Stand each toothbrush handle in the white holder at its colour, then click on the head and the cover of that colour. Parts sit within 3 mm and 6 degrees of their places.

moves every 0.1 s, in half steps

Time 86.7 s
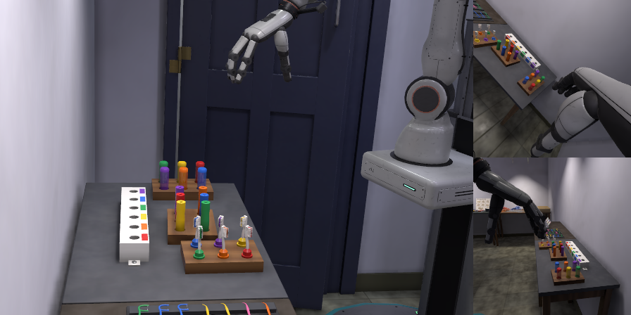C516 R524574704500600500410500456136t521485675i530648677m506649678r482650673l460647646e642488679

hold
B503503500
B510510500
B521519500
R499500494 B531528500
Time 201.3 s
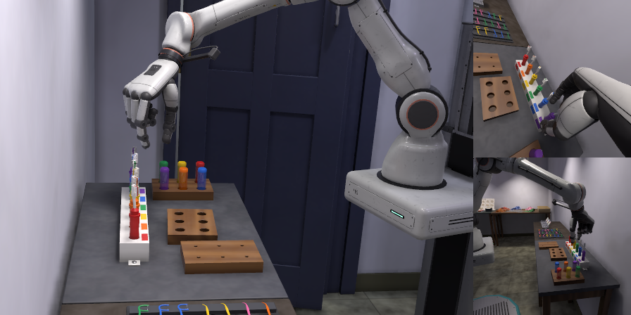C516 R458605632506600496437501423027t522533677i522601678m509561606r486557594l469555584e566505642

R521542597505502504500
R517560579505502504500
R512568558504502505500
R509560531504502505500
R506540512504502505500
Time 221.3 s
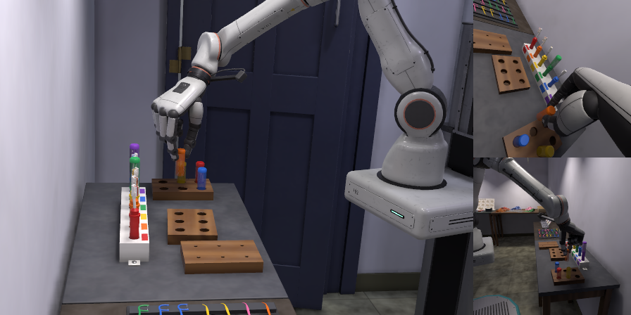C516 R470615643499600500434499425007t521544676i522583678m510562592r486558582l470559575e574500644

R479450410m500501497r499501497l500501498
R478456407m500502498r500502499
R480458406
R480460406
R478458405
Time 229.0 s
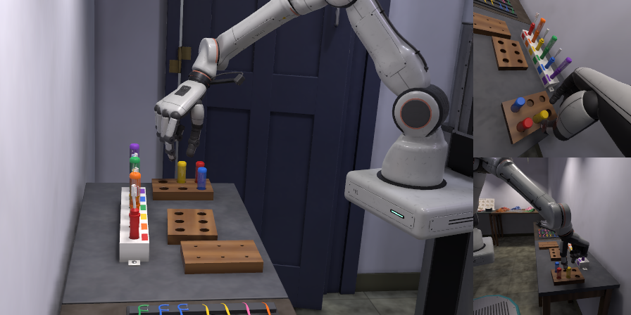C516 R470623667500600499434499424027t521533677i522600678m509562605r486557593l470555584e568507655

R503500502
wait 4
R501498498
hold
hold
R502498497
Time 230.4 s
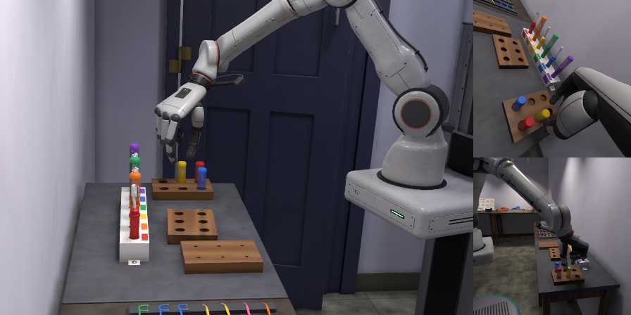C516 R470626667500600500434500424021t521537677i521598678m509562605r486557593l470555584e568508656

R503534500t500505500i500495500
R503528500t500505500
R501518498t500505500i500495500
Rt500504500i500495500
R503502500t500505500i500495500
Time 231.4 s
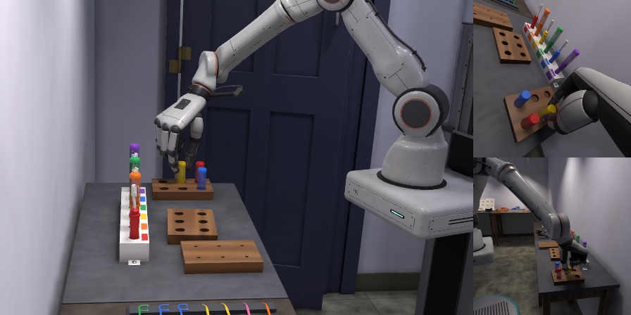C516 R471632667500600500434500425007t522547677i522588678m509562605r486557593l470555584e565510657

R501494498t501515495i502486496r500500496
R502474497m500500495r500500496l501501496
R500450493t501515496m500500495r500500496l501501496
R494430471r500501496
R488422445m500500496r500501496l500501497
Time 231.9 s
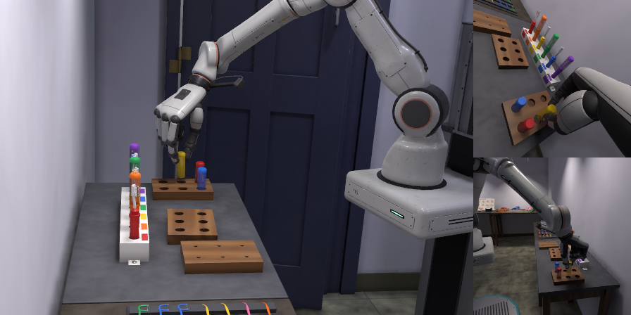C516 R470623664500600500434500425005t522548676i522587678m509562597r486557586l470556578e568507654

R484426424m500500496r500501496l500501497
R481436417
R479446410m500500496r499501497l500501497
R478450407
R480452406m500501497r499502498l500501498
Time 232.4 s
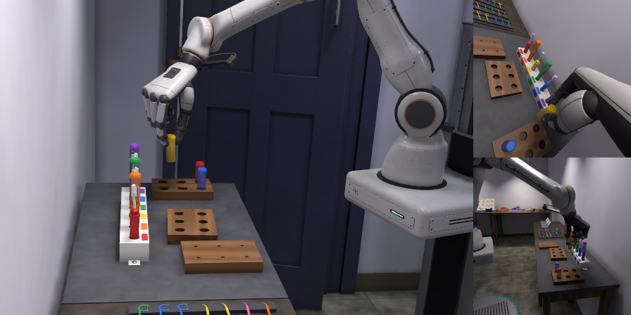C516 R464607642500600500434501425005t522548676i522587678m510562591r486558581l469558573e573501643

R478454405
R477456406m499502498r500502499l500501499
R478456405
R480456406
R478456405
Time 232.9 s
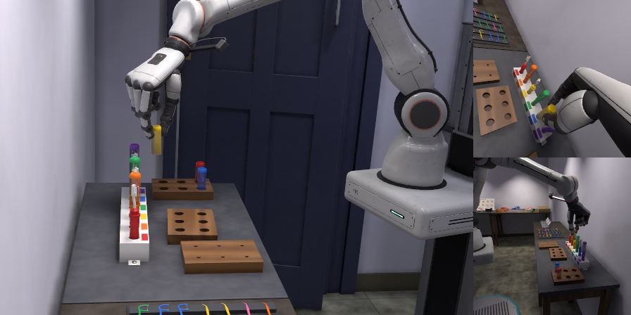C516 R458595616501600500434501425006t522548676i522587678m509564589r486561580l469559572e574499635

R478458405
R478462405
R479468410
R482478420
R488494445
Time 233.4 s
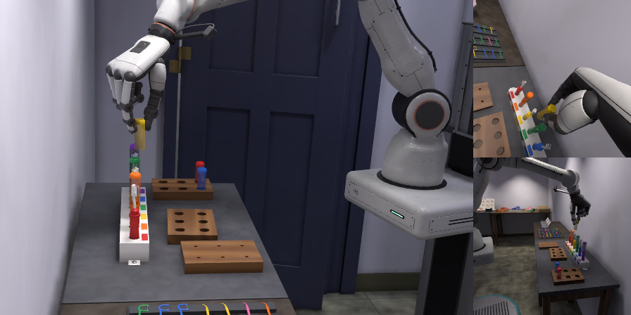C516 R452586591501600500434501425006t522548676i522587678m509564589r486561580l469559572e570501627

R494508468
R498508489
hold
R502498501
hold
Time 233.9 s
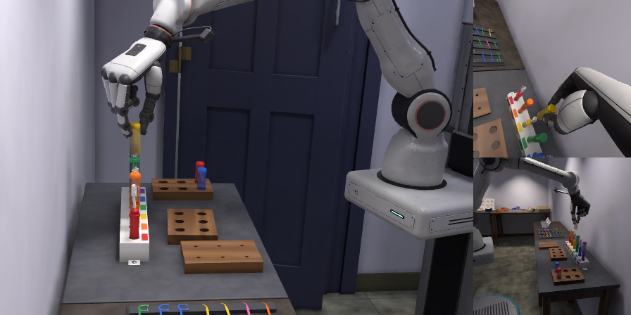C516 R451588586500600500434500424006t522548676i522587678m509564589r486561580l469559572e569502625

hold
hold
R503498502
hold
hold
hold
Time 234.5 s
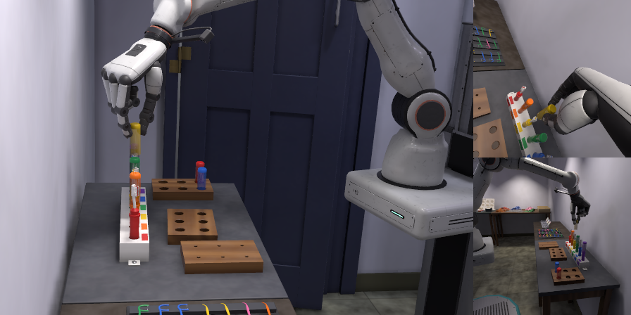C516 R451588586500600500434500424006t522548676i522587678m509564589r486561580l469559572e569502625

R505510504499500502500
R505524506498500503500
R507530508496500505500
R506530505496500505500
R504528501
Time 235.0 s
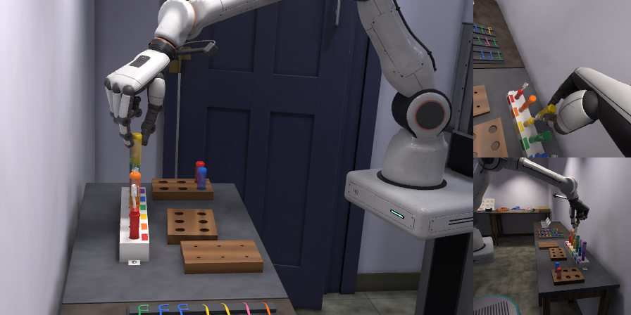C516 R451595587497600498434496425006t522548676i522587678m509564589r486561580l469559572e570502626

R498526496
R498516496
hold
hold
hold
hold
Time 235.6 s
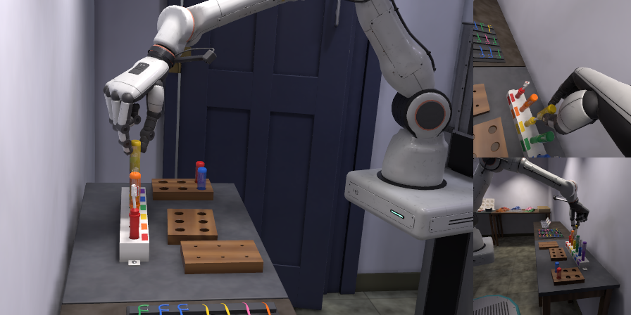C516 R451598587497600498434496425006t522548676i522587678m509564589r486561580l469559572e569502626

R502522501t503527490i505473490m500499502r500500501l501499501
R502548501t505544480i508457479m500499503l501499502
R503560500t507552473i511449472m500500502l501500501
R502554501t507552473i510448471m500501500r499501499
R503542502m500501499l500501499
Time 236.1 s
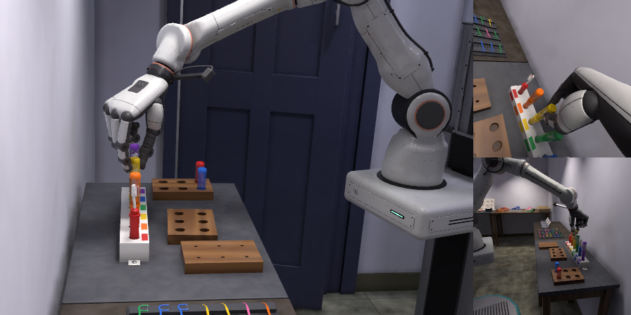C516 R451609587497600498435496425003t522551676i522587678m509564591r486561581l469559573e565505626

R506536502m500500499
R506528502m500500499r500500499
R508532503t506548475i511445470
R506532502t506548474i511445471
R506530502
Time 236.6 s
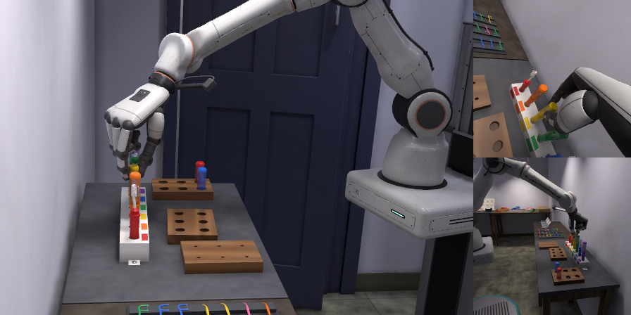C516 R451613587496600497434495425001t522555674i522591678m509564589r486561580l469560572e564505626

hold
hold
hold
R503512500t504533484i508453481
R501500498t501511496i502483496
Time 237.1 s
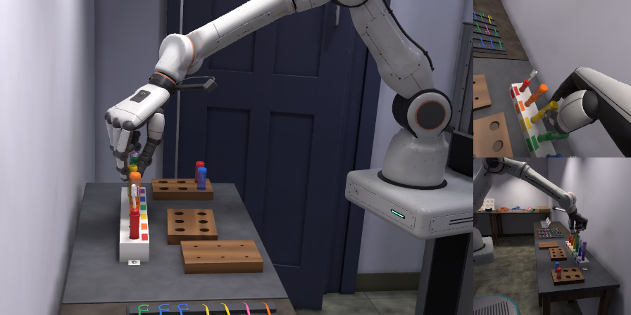C516 R451613587496600497434495425000t522558673i522594678m509564589r486561580l469560572e564506626

R500498497t500499500i500501500
hold
R502500501t500500499i500503500
Rt500499500i500502500
R502496501t500492501i500505500m500499503r500499502l500499502
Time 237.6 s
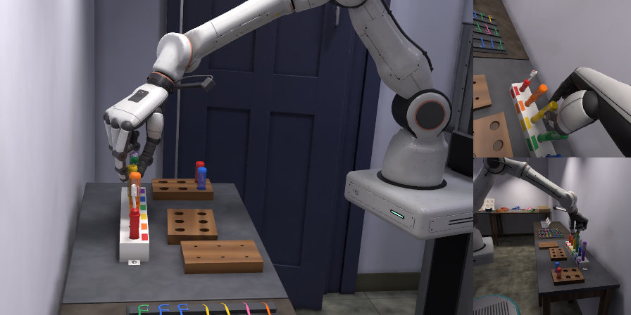C516 R451613587497600498434496425005t522554673i521597678m509564589r486561580l469560572e564506626

R503492500t500479502i500509499m500499508r500498506l500500504
R503476500t500479503i500506500m500497510r500498505l500498505
R505458504t500487502i500501500m500499510r500498509l502497508
R510436520i500497500m500500508
R521430540i500496500m500500503r500499507l500500504
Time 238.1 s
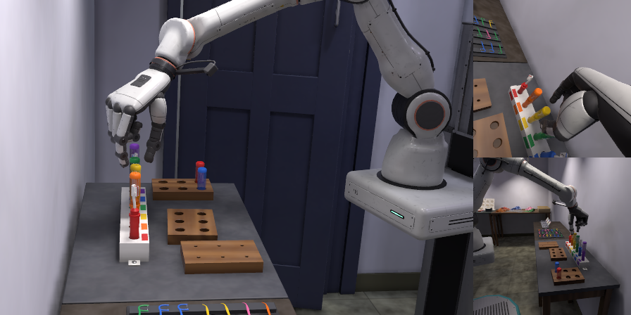C516 R452603590496600498434496425028t522533676i522602678m509562603r486558591l470556582e568503626

R534458565501500498500m500500503r500500503l500500503
R545498587r500500502
R551526597
R551534599l501499501
R552538598501500496500
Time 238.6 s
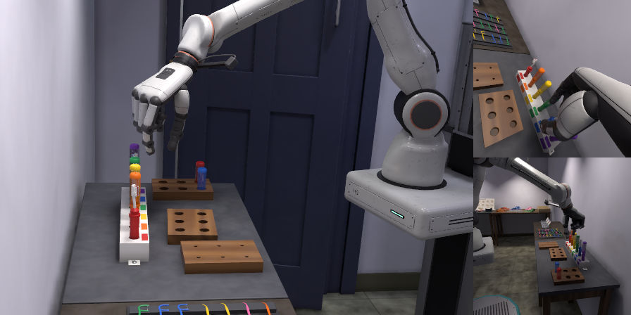C516 R463603611497600498434496425026t522533676i522600678m509561605r486557594l469556584e577498633

R551540597
R551540597
R551540597
R551540597502500497500
R550540594
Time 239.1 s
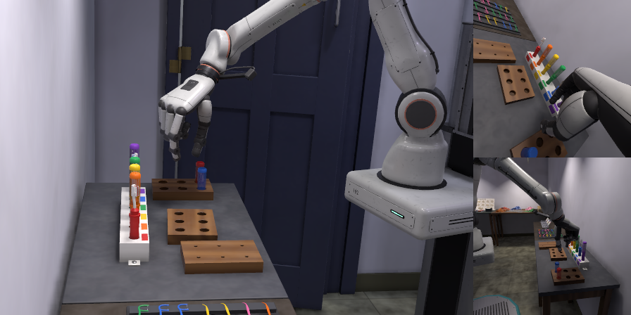C516 R477615639498600498434497425026t522533676i522600678m509561605r486557594l470555585e580497641

R548538587502498497500
R542538578
R530532557502500497500
R520524534
R511512515
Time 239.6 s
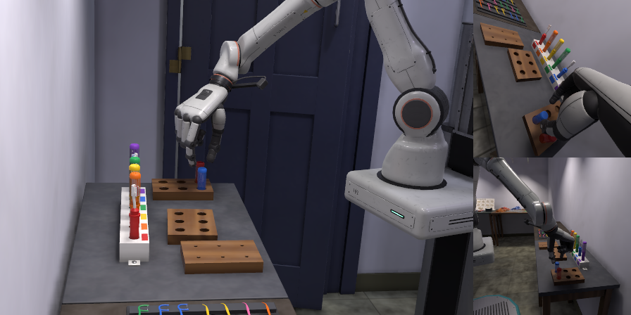C516 R485623655499600499435498424026t522533676i522600678m509561605r486557594l470555585e579499648

hold
hold
hold
hold
R500510500t500502500i500497500
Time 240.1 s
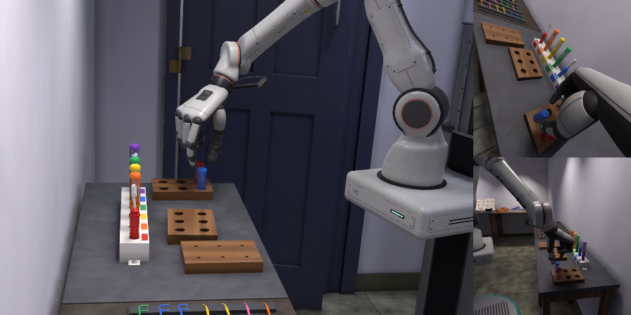C516 R485623655500600499435499424026t522533676i522600678m509561605r486557594l470555585e579499649

R500522500t500504500i500495500
R500532500t500504500i500494500
R502534501t500504500i500494500
R503528500t500504500i500494500
R503518500502500501500i500494500
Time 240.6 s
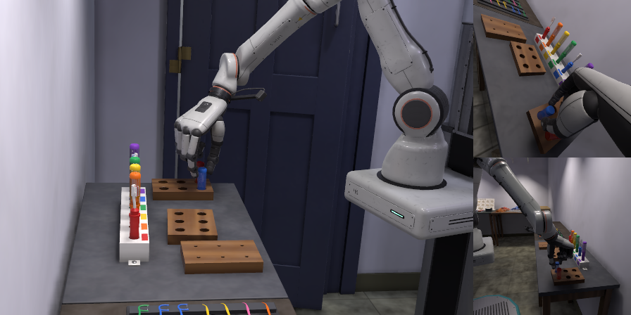C516 R485631655500600499435499424016t522539676i522592678m509561605r486557594l470555585e575501650

Rt499503500i500494500
Rt499504500i500494500
Ri500494500
Rt500504500i500494500
Rt500504500
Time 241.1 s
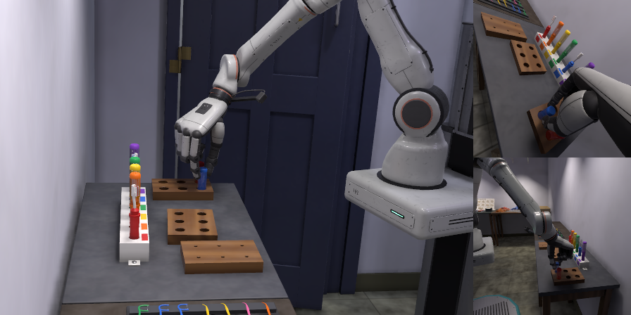C516 R485632655500600500435500424009t521543677i522584679m509561605r486557594l470555585e575501651

Rt501505499i501494498m500500499r500500499l500500499
Rt501510497i502489496m500500496r500500496l501501497
R500496500t502515495i503484494m500499495l501501496
R501476498t501515496i502486495m500500495r500500496l501501496
R498452496t501516496i502485495m500500495r500500496l501501496
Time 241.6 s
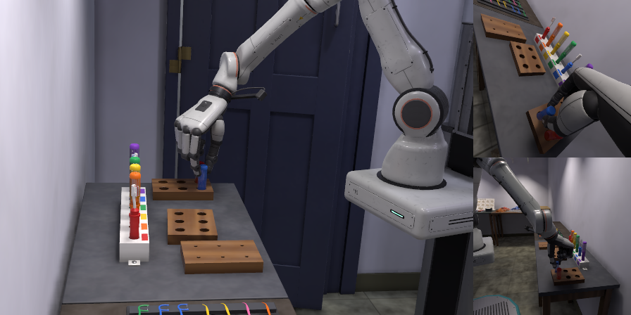C516 R485629655500600500435499424007t521544676i522582678m509561600r486557589l470556580e576501650

R484430481m500500495r500500496
R468420466m500500496r500501496l500501497
R457422451m500500496r500501496l500501497
R447430444m500500496r500501496l500501497
R442436438
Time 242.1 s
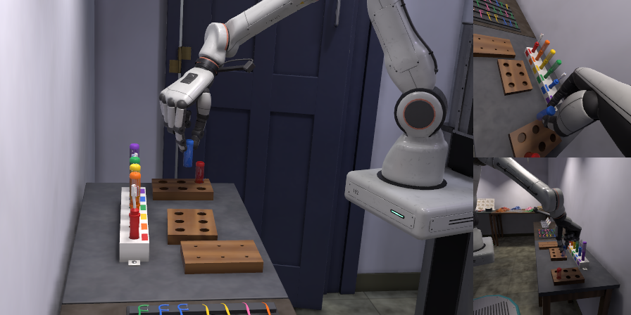C516 R474609644500600500435500424007t521544676i522583678m509562593r486558583l470558575e579498644

R442442438m500501496r499501497l500501497
R440444436
R437446437
R438448435m500501498r500502499
R438448435
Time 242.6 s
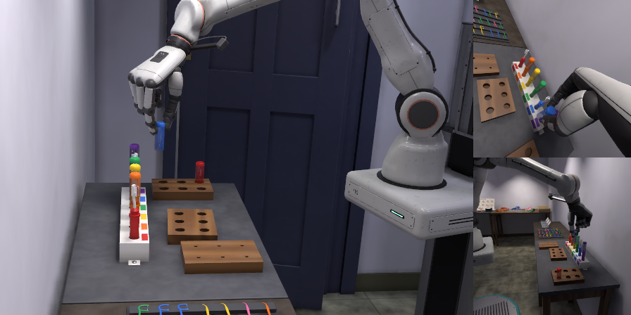C516 R457595626501600500435500424008t521544676i522583678m510564589r486560580l469559573e573500639

R442454440
R450460446499500502500
R464474461
R478486476
R491494489
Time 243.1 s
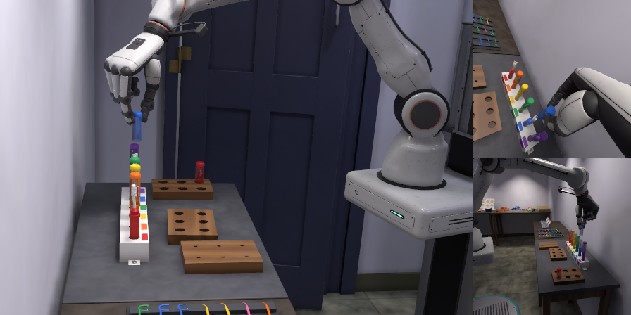C516 R446588615501600500435500424008t521544676i522583678m510564589r486560580l469559573e565505635

hold
R502498501
hold
R502502501
R502524501
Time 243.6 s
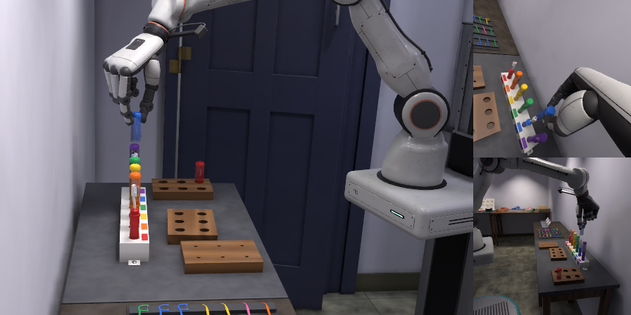C516 R446589615500600500435500424008t521544676i522583678m510564589r486560580l469559573e565505635

R502546501
R500548497
R498530493
R499514494
hold
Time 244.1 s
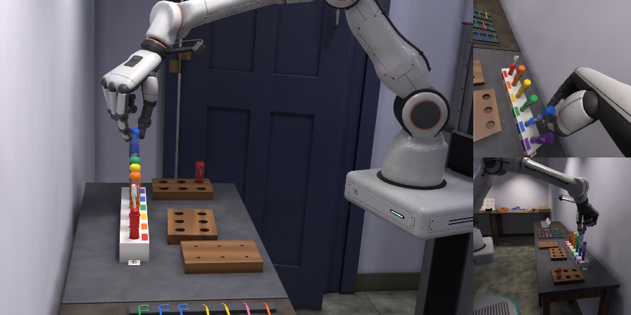C516 R445598614500600500435500424008t521544676i522583678m510564589r486560580l469559573e563507635

hold
hold
hold
R503522502t502521494i503480493m500500501
R503546502t504537486i507464484m500499503r500500501l501500501
R503560502t507554474i511449471m500500502
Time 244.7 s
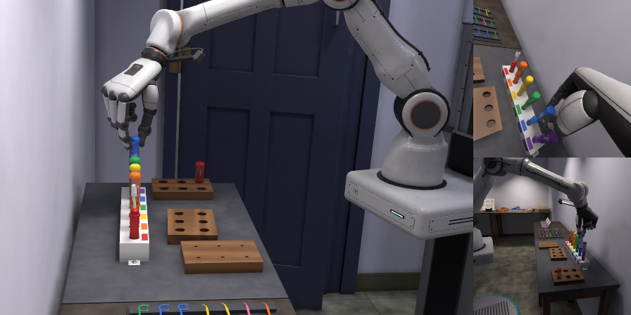C516 R445604615500600500435500424006t521545676i522582678m510563590r486560581l469559573e562508635

R503554502t507554473i511448469r499501500
R506544502t507554473i511447469m500501499r499501499l500500499
R504532501t507552474
R506528502t507550475i511444468
R508534503
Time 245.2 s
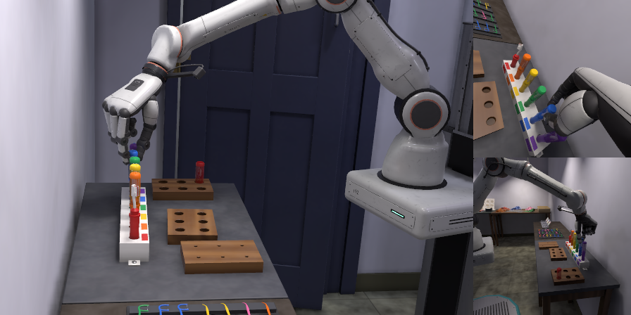C516 R445612615499600499435499424004t521550675i522586679m510564590r485561580l469559572e559510636

R508534503
hold
hold
R503514500t503525491i505468488
R500500497t500499500i500499500
R500500497t500499500i500501500
